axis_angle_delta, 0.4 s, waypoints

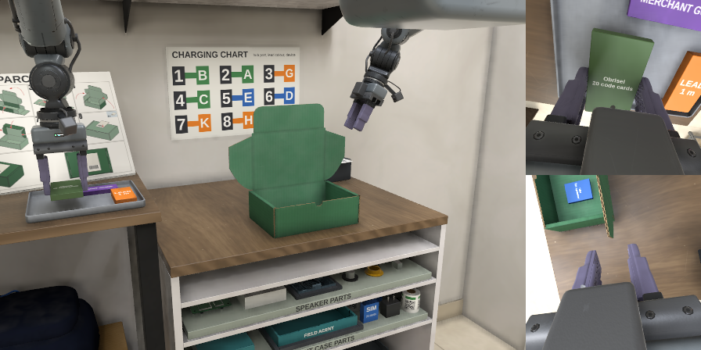R 504 -273 233, 4 47 -88, 99 -11 -1, 35. L 469 504 175, 0 0 -100, -8 -100 0, 58. Base. Camera -471 575 414, 84 -47 -25, -49 -87 -1

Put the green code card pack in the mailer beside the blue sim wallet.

right position: 0.0 0.0 0.0
left position: -0.8 -14.4 1.0; rotation: -0.34 0.92 -0.21 0.1; gripper: 5.5
base: 0.0 0.0 0.0
